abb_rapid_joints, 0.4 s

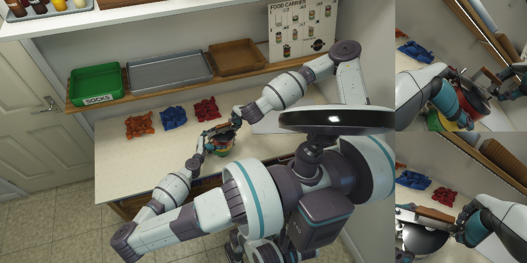R joints 117 29 -116 132 49 -84 119, 534 -6 1019, -1 0 -100, 99 -16 -1, 19, tips 21 37 153, 34 76 154, 9 78 154. L joints 18 60 -43 124 136 11 -11, 517 107 937, 20 -94 -26, -98 -21 0, 112, tips 22 6 154, 29 -128 154, 6 -126 155. Torso joints 530. Base. Camera -160 389 2036, 56 -14 -81, -27 -96 -2
T_ROB_R: MoveAbsJ [116.7,29.0,-116.4,131.5,49.4,-83.9,119.2], vmax, fine, tool0;
T_ROB_R: g_MoveTo 19.2;
T_ROB_R: Set_thumb [20.8,37.2,152.9];
T_ROB_R: Set_index [33.9,75.8,154.4];
T_ROB_R: Set_middle [8.7,77.8,154.4];
T_ROB_L: MoveAbsJ [17.6,60.4,-43.2,123.8,136.3,11.0,-11.0], vmax, fine, tool0;
T_ROB_L: g_MoveTo 111.9;
T_ROB_L: Set_thumb [21.5,5.6,153.7];
T_ROB_L: Set_index [29.4,-127.7,154.2];
T_ROB_L: Set_middle [5.7,-125.7,155.4];
Set_torso [530.0];
Set_base [0.0,0.0,0.0];

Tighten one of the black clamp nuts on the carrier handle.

T_ROB_R: MoveAbsJ [114.8,24.7,-113.7,128.3,57.1,-94.1,132.9], vmax, fine, tool0;
T_ROB_R: g_MoveTo 4.3;
T_ROB_R: Set_thumb [23.5,61.2,145.5];
T_ROB_R: Set_index [31.7,64.7,151.1];
T_ROB_R: Set_middle [8.1,65.9,149.9];
T_ROB_L: MoveAbsJ [17.6,60.4,-43.2,123.8,136.3,10.7,-10.9], vmax, fine, tool0;
T_ROB_L: g_MoveTo 97.5;
T_ROB_L: Set_thumb [22.2,-7.7,155.7];
T_ROB_L: Set_index [29.5,-117.5,156.6];
T_ROB_L: Set_middle [5.5,-121.1,156.0];
